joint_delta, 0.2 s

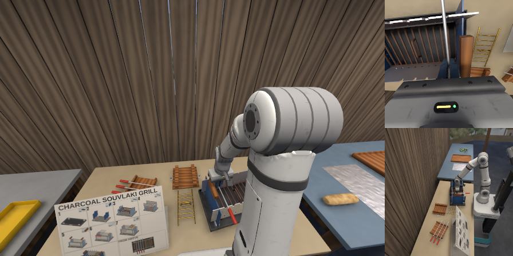R joints 5 10 137 0 33 -14, 399 -28 189, -1 0 -100, -16 99 0, 5. Torso joints 597. Base. Camera 12 142 800, 84 -8 -54, -9 -100 0

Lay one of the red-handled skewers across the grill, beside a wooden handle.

R500502500499497500495 B500500500
